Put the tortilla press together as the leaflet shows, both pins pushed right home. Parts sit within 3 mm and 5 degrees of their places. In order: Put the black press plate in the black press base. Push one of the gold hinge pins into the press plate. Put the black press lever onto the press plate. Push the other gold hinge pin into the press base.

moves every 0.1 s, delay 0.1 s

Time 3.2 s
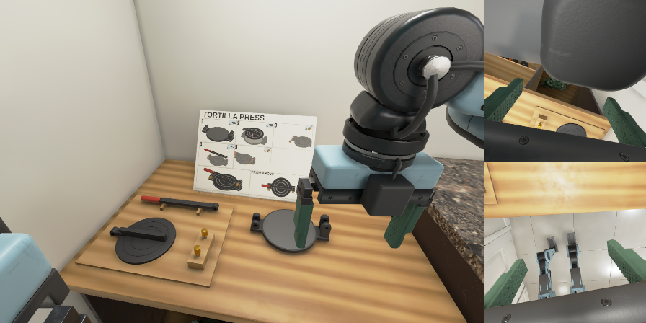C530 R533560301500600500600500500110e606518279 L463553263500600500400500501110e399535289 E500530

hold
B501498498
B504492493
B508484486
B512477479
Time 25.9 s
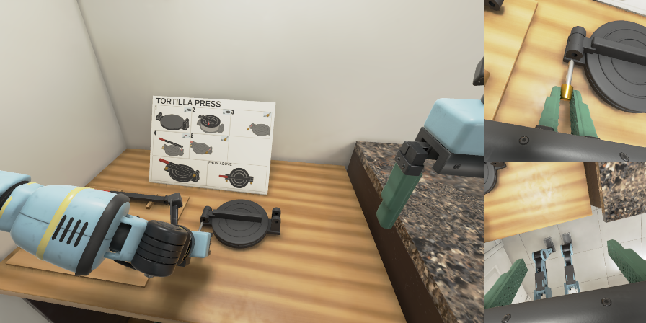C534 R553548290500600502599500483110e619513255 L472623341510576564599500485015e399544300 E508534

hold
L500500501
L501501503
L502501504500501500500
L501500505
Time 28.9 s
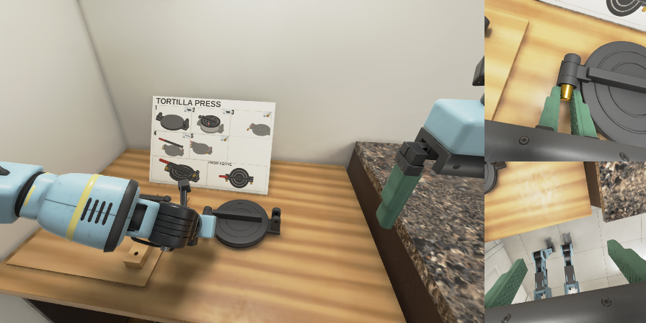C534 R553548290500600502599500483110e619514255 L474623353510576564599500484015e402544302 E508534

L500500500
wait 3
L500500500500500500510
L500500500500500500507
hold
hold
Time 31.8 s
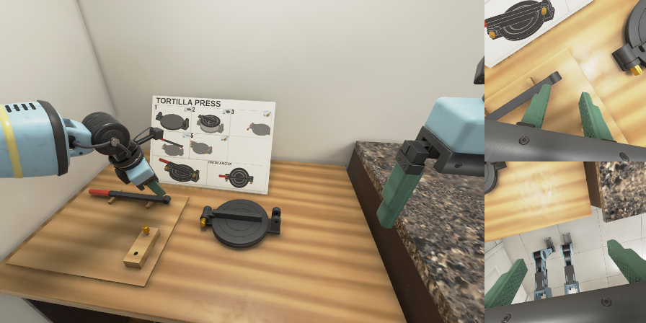C534 R553548290500600502599500483110e619513255 L442603369519594529555514418040e387534292 E508534

L475499510495517507500
L475500510495517506500
L476500510495516506500
L475499510495516507505
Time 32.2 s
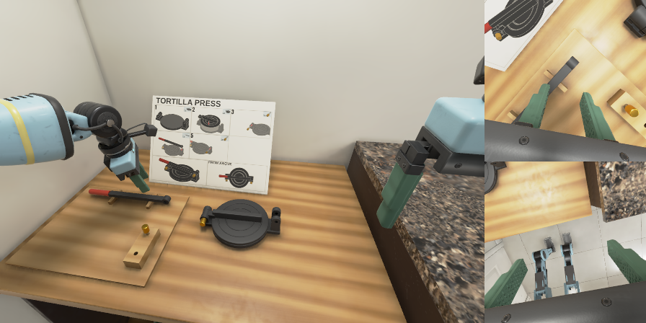C534 R553548290500600502599500483110e619513255 L432602374516597517531512406043e390536295 E508534

L475499510495517507500
L475499511495517507500
L474500511495516507500
L474499511496516507500
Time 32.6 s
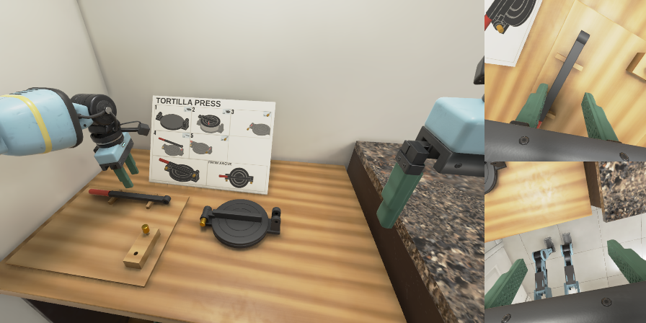C534 R553548290500600502599500483110e619513255 L421602378509599507506506400048e398539300 E508534

L480503509497513506500
L488509505498509504503
L494509503
L497504501499501501500
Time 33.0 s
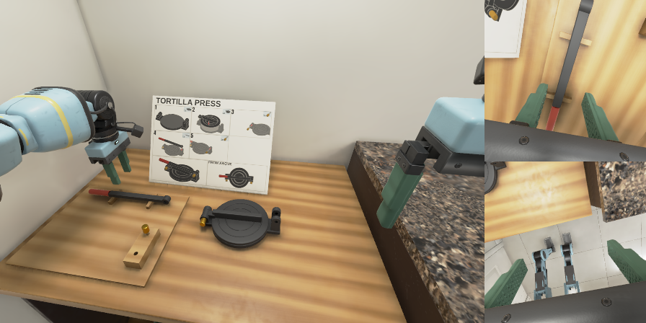C534 R553548290500600502599500483110e619513255 L412603382501600500487501401051e409543304 E508534

hold
hold
hold
hold
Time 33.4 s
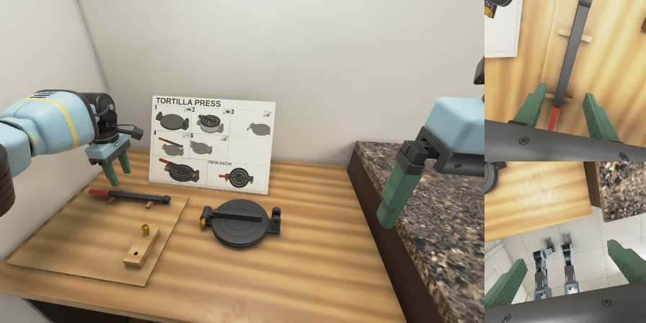C534 R553548290500600502599500483110e619513255 L411604382500600499486500401051e411545305 E508534

L499513500
L498527500501501500494
L498533500
L498531501500501500491
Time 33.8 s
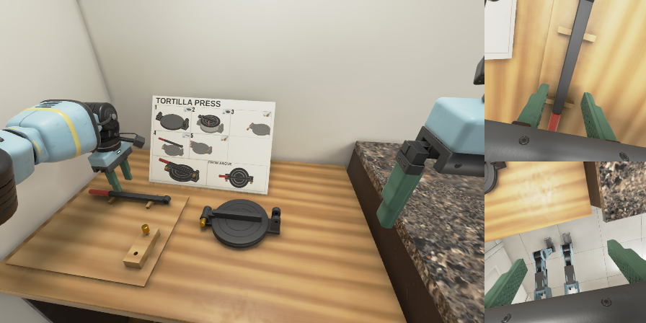C534 R553548290500600502599500483110e619513255 L411612382500600500485500401045e410547305 E508534

L500528501
L500523500
L500513500
hold
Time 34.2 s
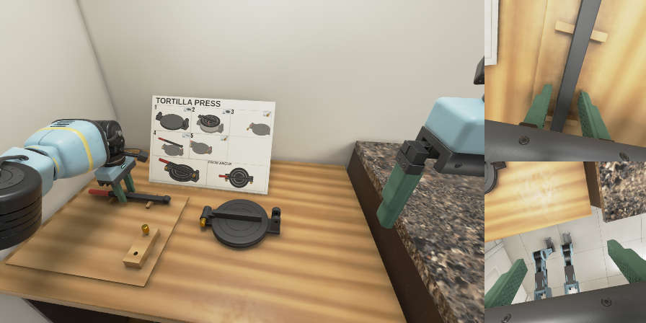C534 R553548290500600502599500483110e619513255 L411623382500600500484500401036e415556306 E508534

hold
L500500500500500500464
hold
hold
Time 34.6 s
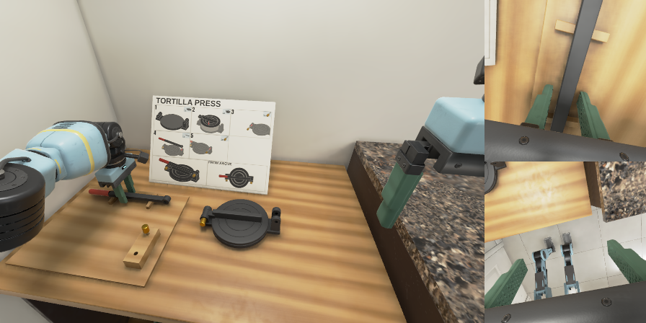C534 R553548290500600502599500483110e619513255 L411623382500600500484500401027e416556306 E508534

hold
hold
hold
L500487500
L501474500
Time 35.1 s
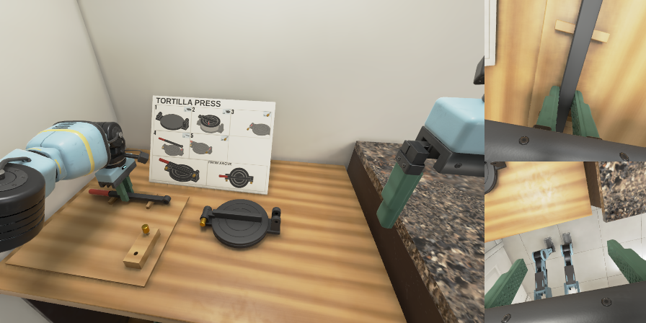C534 R553548290500600502599500483110e619513255 L411623382500600500484500401018e416556306 E508534

L504462499
L510459497
L522467494e487473495
L535481490e491477497
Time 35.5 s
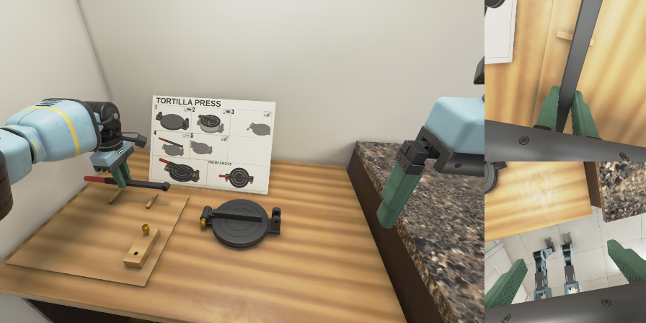C534 R553548290500600502599500483110e619513255 L414608382500600500484500401018e409547305 E508534

L543491487e494483497
L548495487500500500500e501486499
L550496486
L550496486
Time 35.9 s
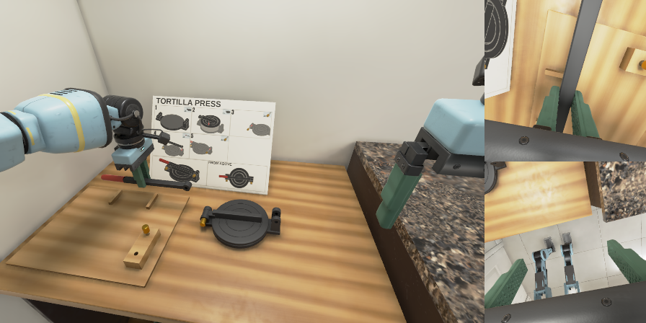C534 R553548290500600502599500483110e619514255 L433605376500600500485500401018e407539303 E508534

L550496486
L550496486
L550496486500500500500
L550496486
